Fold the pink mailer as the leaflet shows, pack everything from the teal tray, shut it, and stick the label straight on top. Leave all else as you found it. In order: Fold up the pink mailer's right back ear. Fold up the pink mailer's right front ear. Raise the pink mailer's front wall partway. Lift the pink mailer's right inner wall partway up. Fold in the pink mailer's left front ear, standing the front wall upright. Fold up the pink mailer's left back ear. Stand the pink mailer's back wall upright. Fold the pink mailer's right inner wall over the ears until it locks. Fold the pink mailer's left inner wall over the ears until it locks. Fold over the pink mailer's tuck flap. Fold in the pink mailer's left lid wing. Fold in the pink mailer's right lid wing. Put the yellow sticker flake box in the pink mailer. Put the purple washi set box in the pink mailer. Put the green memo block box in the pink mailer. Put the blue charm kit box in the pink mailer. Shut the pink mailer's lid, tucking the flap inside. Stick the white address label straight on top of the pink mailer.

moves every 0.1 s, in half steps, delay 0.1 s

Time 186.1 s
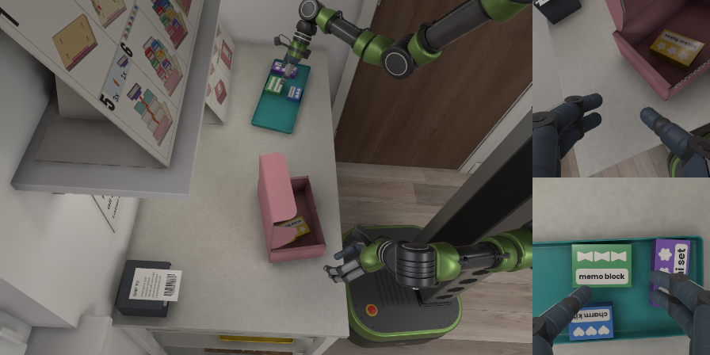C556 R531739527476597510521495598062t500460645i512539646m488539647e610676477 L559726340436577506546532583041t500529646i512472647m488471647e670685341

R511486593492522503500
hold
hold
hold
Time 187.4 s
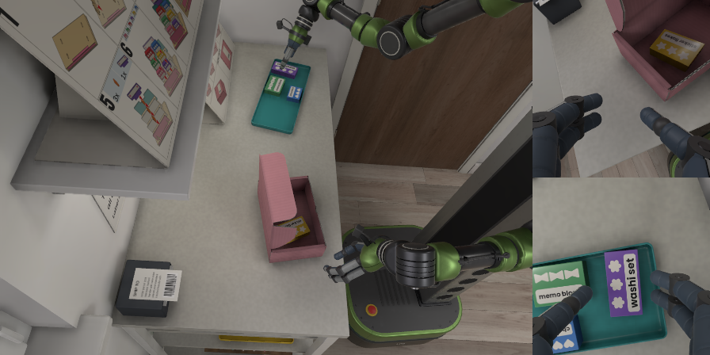C556 R532738542476597508532500595062t500460645i512539646m488539647e606669489 L559726340436577506546532583041t500529646i512472647m488471647e670685341

hold
R504520498t500503500i500498500m500498500
R506540499t500506500i500495500m500495500
R506550499t500502500i500498500m500498500
R504546498t500499500
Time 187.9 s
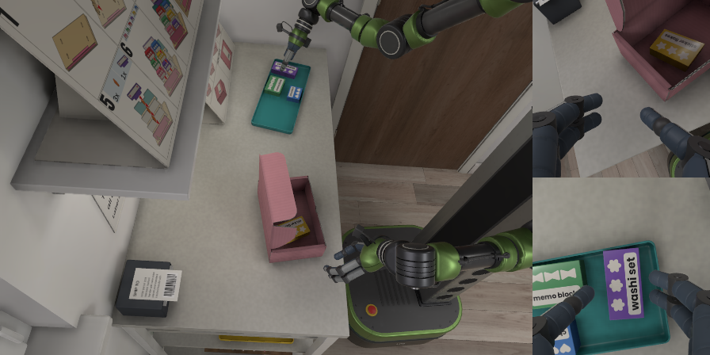C556 R532742542476597508532500595056t500463645i512537646m488537647e606669489 L559726340436577506546532583041t500529646i512472647m488471647e670685341

R502538498i500501500
R502530498
R502518498
hold
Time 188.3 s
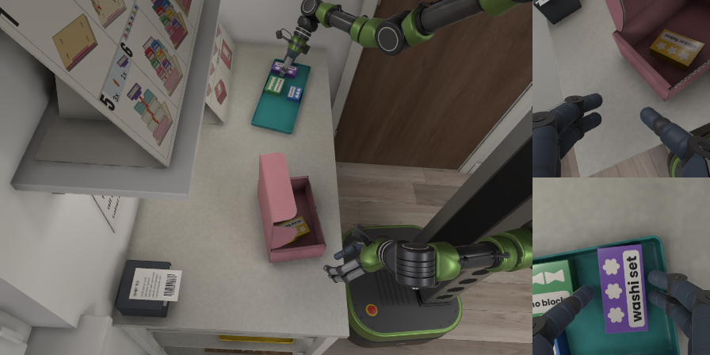C556 R533748542476597508532500595058t500462645i512537646m488537647e605667491 L559726340436577506546532583041t500529646i512472647m488471647e670685341

hold
hold
Rt500504500i500496500m500496500
Rt500505500i500495500m500495500
Rm500495500
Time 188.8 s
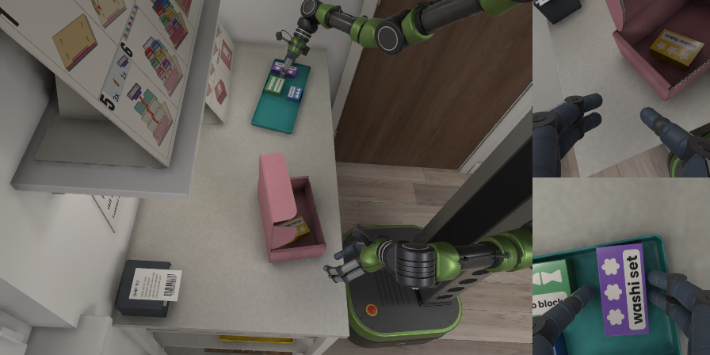C556 R533749542476597508532500595055t500463645i512536646m488536647e605667491 L559726340436577506546532583041t500529646i512472647m488471647e670685341

Rt500505500i500495500m500495500
Rt500505500i500495500m500495500
Rt500505500i500495500m500495500
Rt500500501i500495500m500495500
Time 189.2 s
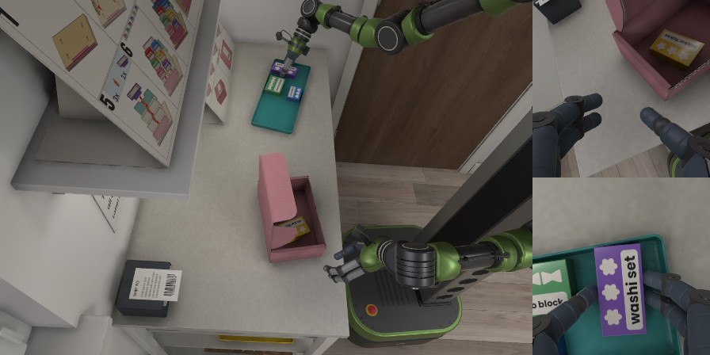C556 R533749542476597508532500595044t500468645i512530647m488530647e605667491 L559726340436577506546532583041t500529646i512472647m488471647e670685341

Rt500502500i500498500m500498500
Rt500507499i500496499m500496499
Rt500512497i500494498m500494498
Rm500493498
Rt500511497i500492498m500491498
hold
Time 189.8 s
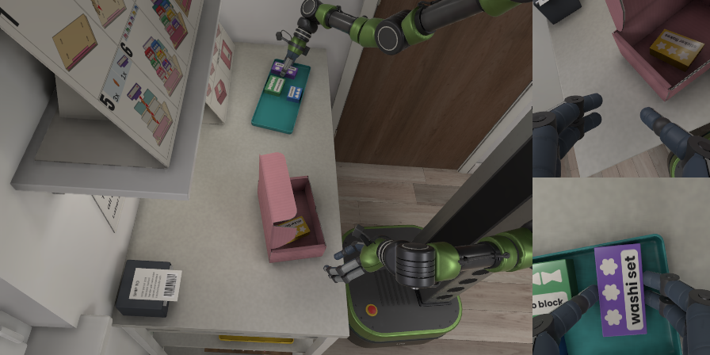C556 R533749542476597508532500595042t500470645i512530646m488529647e605667491 L559726340436577506546532583041t500529646i512472647m488471647e670685341

hold
R502488498
R502476498
R502456498
R501442494498500498500
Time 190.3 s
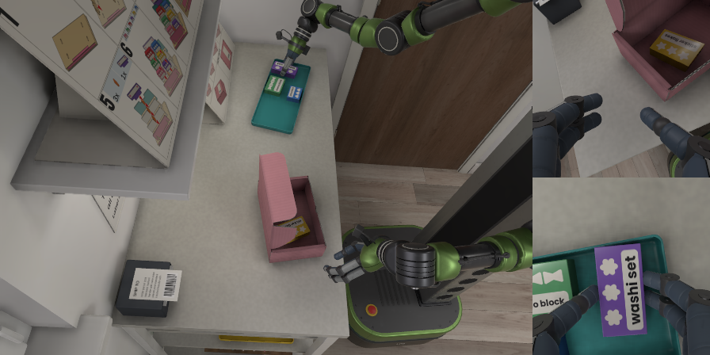C556 R533748542476597508532500595042t500470645i512530646m488529647e605667490 L559726340436577506546532583041t500529646i512472647m488471647e670685341

R493440471493504489500
R483450442486510481500
R475462407486512477500
R467472384492512479500
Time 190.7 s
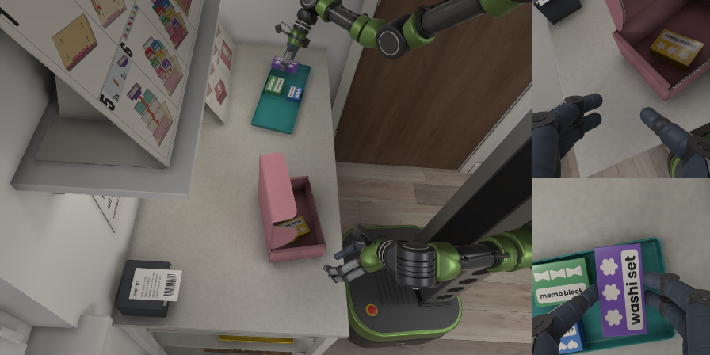C556 R532739538480598506534501594042t500470645i512530646m488529647e605669488 L559726340436577506546532583041t500529646i512472647m488471647e670685341

R466480368500510484500
R471482361503508488500
R479482359507506495500
R486482358506504497500
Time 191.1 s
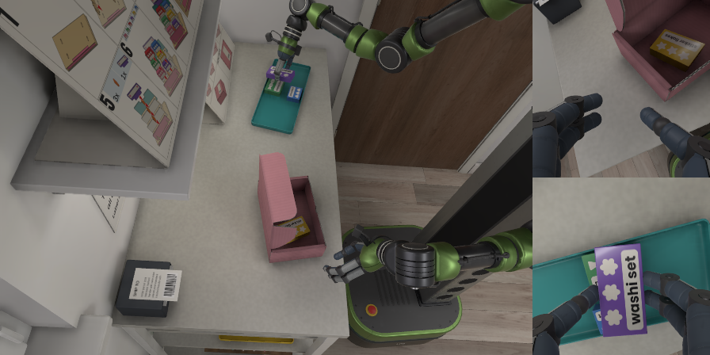C556 R526736519491599504540499592042t500470645i512530646m488529647e605673477 L559726340436577506546532583041t500529646i512472647m488471647e670685341

R494480359508502501500
R500478357508502503500
R507474360508502505500
R514472359505502507500
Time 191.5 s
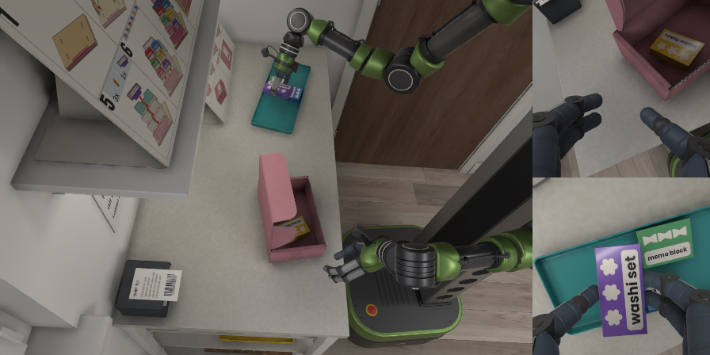C556 R525733496492599509542495591042t500470645i512530646m488529647e611680464 L559726340436577506546532583041t500529646i512472647m488471647e670685341

R523468362505502509500
R529466364503502510500
R535462367501502512500
R541460369501502512500
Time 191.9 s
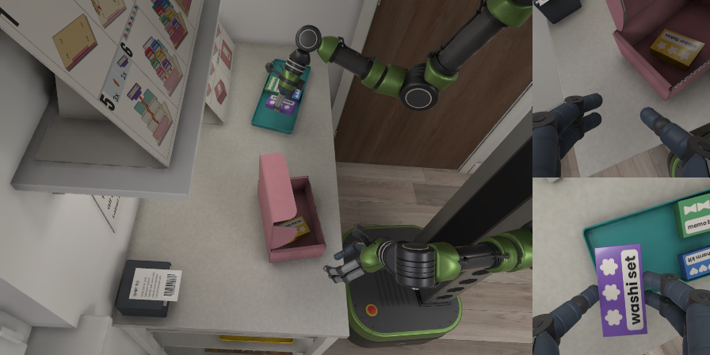C556 R527728474488598513543493590042t500470645i512530646m488529647e622684454 L559726339436577506546532583041t500529646i512472647m488471647e670685341

R546458372499500514500
R552456376499500514500
R556452379497498514500
R560450381494498516500
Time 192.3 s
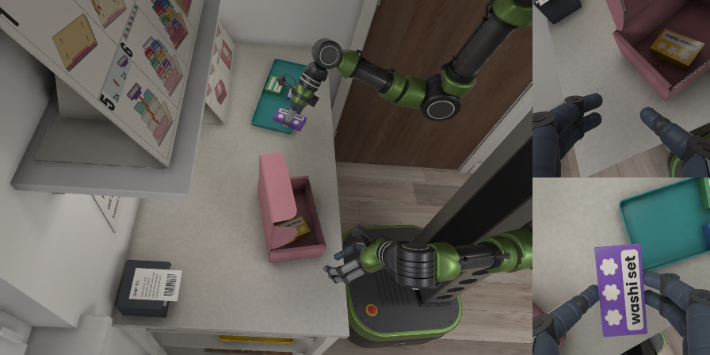C556 R534722453481597514544496590042t500470645i512530646m488529647e635686448 L559726339436577506546532583041t500529646i512472647m488471647e670685341

R563448384492496515500
R565448386491496515500
R565450386489496515500
R563456384487494515500
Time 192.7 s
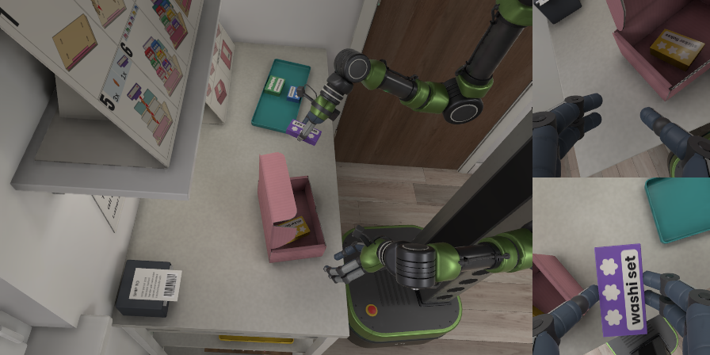C556 R543714434473596511543502590042t500470645i512530646m488529647e648686447 L559726339436577506546532583041t500529646i512472647m488471647e670685341

R552474378487492515500
R538496377487490511500
R507530382489490507500
R480558396494490501500
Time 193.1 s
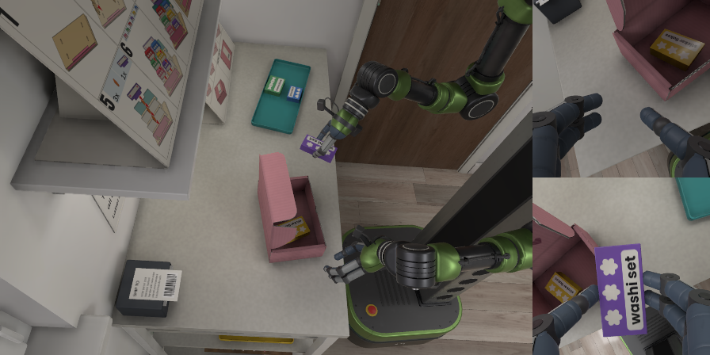C556 R551709414465594504539511591042t500470645i512530646m488529647e657685451 L559726339436577506546532583041t500529646i512472647m488471647e670685341

R452584413500492496500
R436596430505494492500
R427604445507496489500
R420604458509496489500
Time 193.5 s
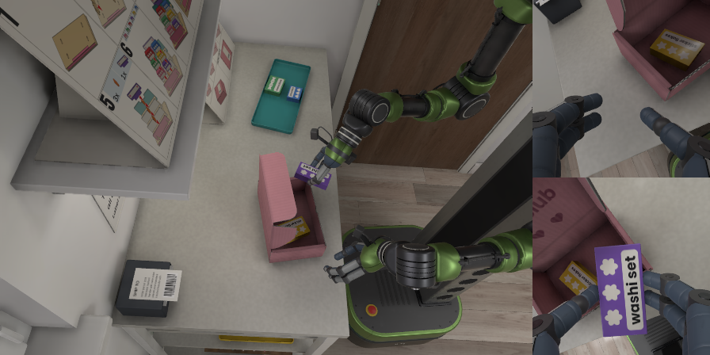C556 R546720399466594501535512593042t500470645i512530646m488529647e648686450 L559726339436577506546532583041t500529646i512472647m488471647e670685341

R417604468511498487500
R418600478513498485500
R439588486
R466572495
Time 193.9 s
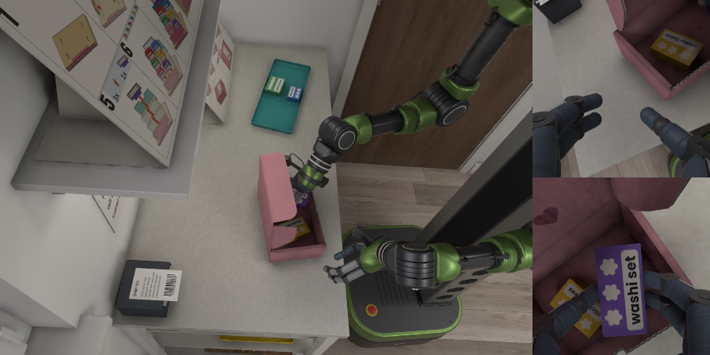C556 R533737393473596507534503594042t500470645i512530646m488529647e632686442 L559726339436577506546532583041t500529646i512472647m488471647e670685341

R490552499
R502536502
R502520502
R502510500
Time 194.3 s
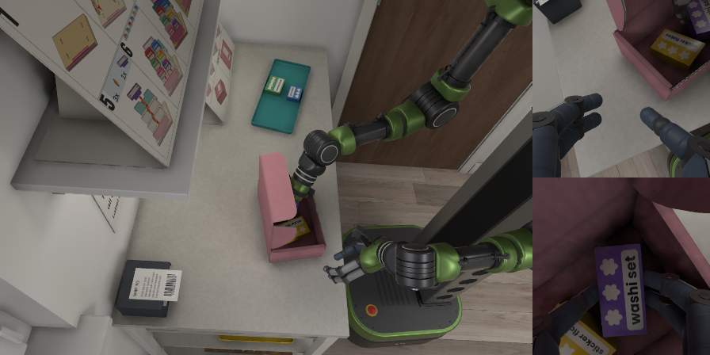C556 R529748392476597509534500594042t500470645i512530646m488529647e626685440 L559726339436577506546532583041t500529646i512472647m488471647e670685341

hold
hold
hold
hold
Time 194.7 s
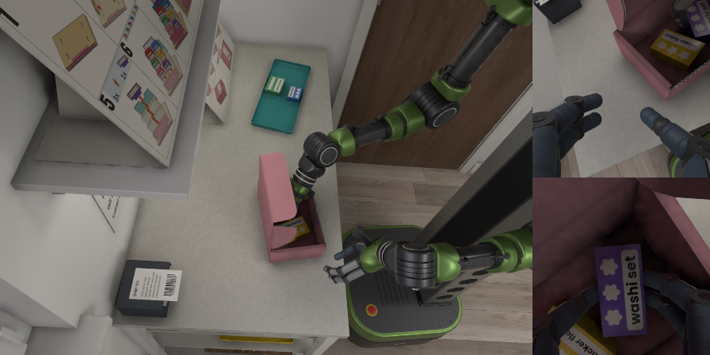C556 R529749392476597509534500594042t500470645i512530646m488529647e626685440 L559726339436577506546532583041t500529646i512472647m488471647e670685341

hold
hold
R502498502
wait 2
R502498502t500505499i500495499m500495499
Rt500499500i500499500m500499500
Rt500499500i500502500m500502500
Rt500498500i500503500m500503500
Rt500497500i500504500m500504500
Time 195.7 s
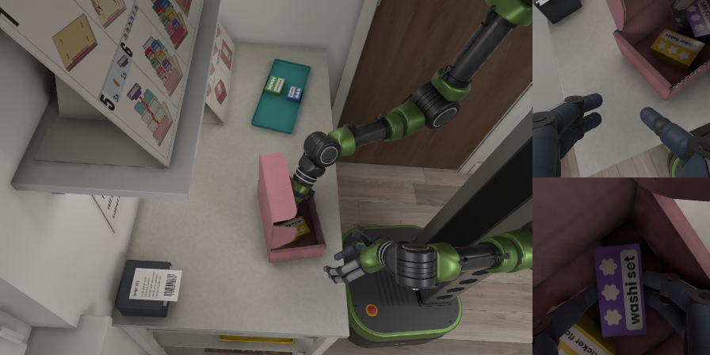C556 R529749392476597509534500594044t500468645i512530646m488530647e626685440 L559726339436577506546532583041t500529646i512472647m488471647e670685341

Rt500495500i500505500m500505500
Ri500503500
Ri500502500
Rm500501500
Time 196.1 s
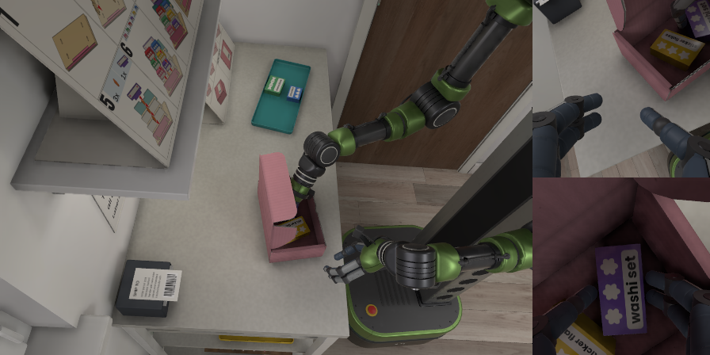C556 R529749392476597509534500594053t500464645i512535646m488535647e627685440 L559726339436577506546532583041t500529646i512472647m488471647e670685341

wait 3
R502474500
R506448501500500502500
R532422497493506511500
R561410496486512523500
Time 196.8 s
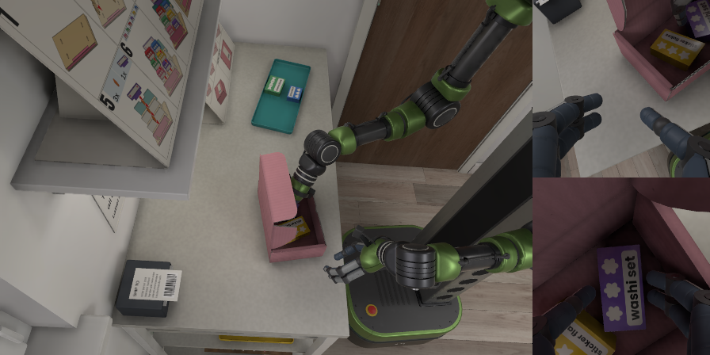C556 R529746392475597509534500594055t500464645i512535646m488536647e627685440 L559726339436577506546532583041t500529646i512472647m488471647e670685341

R584402502481516528500
R591394515481518530500
R589392531483516527500
R582396548488516521500
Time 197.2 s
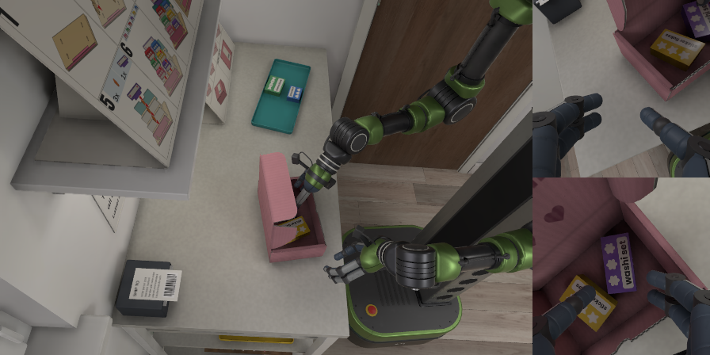C556 R539731392463593503540513591055t500464645i512535646m488536647e643687447 L559726339436577506546532583041t500529646i512472647m488471647e670685341

R572406569495516514500
R562422590505516507500
R546450611516516498500
R530478623525516488500
